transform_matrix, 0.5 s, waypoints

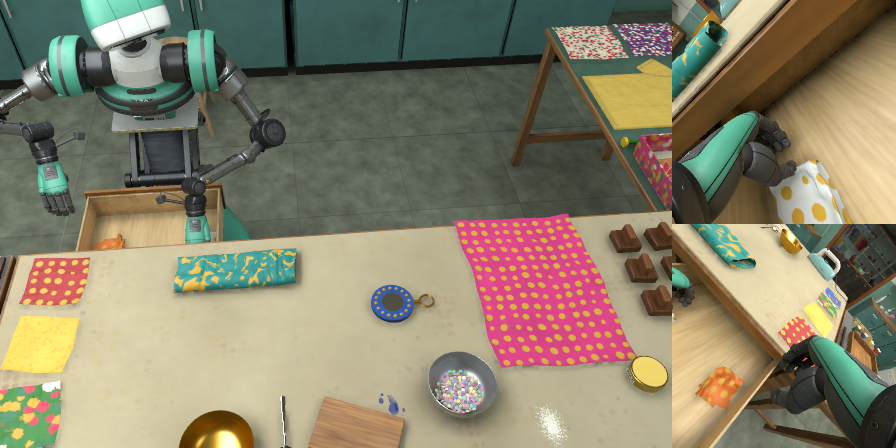R 446 -203 943, 0 0 -100, 97 26 0, 32, tips 15 23 124, 21 70 126, 4 71 125, -13 72 122, -28 73 109. L 486 131 725, -1 0 -100, -100 1 1, 22, tips 15 -28 124, 21 -65 126, 4 -65 125, -12 -66 122, -27 -68 109. Base. Camera 1759 421 2270, -66 8 -75, 10 99 1
right matrix: -0.259 0.966 -0.002 0.446 0.966 0.259 -0.001 -0.203 0.000 -0.002 -1.000 0.943; gripper: 0.032; thumb: 0.015 0.023 0.124; index: 0.021 0.070 0.126; middle: 0.004 0.071 0.125; ring: -0.013 0.072 0.122; little: -0.028 0.073 0.109
left matrix: -0.008 -1.000 -0.007 0.486 -1.000 0.008 -0.005 0.131 0.005 0.007 -1.000 0.725; gripper: 0.022; thumb: 0.015 -0.028 0.124; index: 0.021 -0.065 0.126; middle: 0.004 -0.065 0.125; ring: -0.012 -0.066 0.122; little: -0.027 -0.068 0.109
base: 0.000 0.000 0.000

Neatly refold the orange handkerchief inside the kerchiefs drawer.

right index: 0.021 0.071 0.125; ring: -0.012 0.072 0.122; little: -0.028 0.074 0.109
left matrix: -0.034 -0.999 -0.006 0.485 -0.999 0.034 -0.006 0.124 0.006 0.006 -1.000 0.763; gripper: 0.030; thumb: 0.015 -0.024 0.124; index: 0.021 -0.069 0.126; middle: 0.004 -0.069 0.125; ring: -0.012 -0.070 0.122; little: -0.027 -0.072 0.109
